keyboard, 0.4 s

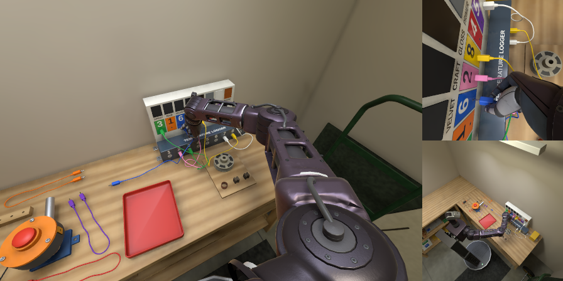R -106 509 569, -72 59 36, 66 74 12, 3, tips 9 27 105, 13 48 106, 6 38 53, -8 36 47, -18 35 43. Base. Head -37 46. Camera 637, 1 71 70, 100 -1 0

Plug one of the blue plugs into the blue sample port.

> a2 r1 w3 x3 thumb 0 1 -1
